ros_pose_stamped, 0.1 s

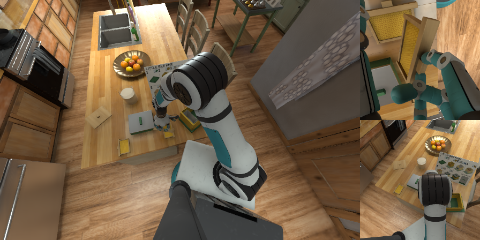R 256 408 173, -23 -2 -97, -83 52 18, 82, tips 0 -107 138, 17 -6 149, -13 -17 93, -10 15 149, -97 -31 140. Base. Camera -1 207 967, 40 12 -91, 29 -96 0
pose: {position: {x: 0.2556, y: 0.4076, z: 0.1731}, orientation: {x: 0.487, y: -0.866, z: -0.048, w: 0.105}}
gripper: {position: 0.0815}
thumb: {thumb_x: 0.0000, thumb_y: -0.1066, thumb_z: 0.1381}
index: {index_x: 0.0172, index_y: -0.0063, index_z: 0.1491}
middle: {middle_x: -0.0125, middle_y: -0.0174, middle_z: 0.0930}
ring: {ring_x: -0.0098, ring_y: 0.0154, ring_z: 0.1491}
little: {little_x: -0.0974, little_y: -0.0313, little_z: 0.1399}
base: {forward: 0.0000, left: 0.0000, turn_left: 0.000}

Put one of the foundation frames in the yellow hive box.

pose: {position: {x: 0.2723, y: 0.3952, z: 0.1757}, orientation: {x: 0.480, y: -0.853, z: -0.088, w: 0.185}}
gripper: {position: 0.0668}
thumb: {thumb_x: 0.0000, thumb_y: -0.1059, thumb_z: 0.1387}
index: {index_x: 0.0030, index_y: 0.0022, index_z: 0.1411}
middle: {middle_x: -0.0126, middle_y: -0.0174, middle_z: 0.0928}
ring: {ring_x: 0.0024, ring_y: 0.0049, ring_z: 0.1411}
little: {little_x: -0.0976, little_y: -0.0313, little_z: 0.1398}
base: {forward: -0.0001, left: 0.0002, turn_left: 0.000}
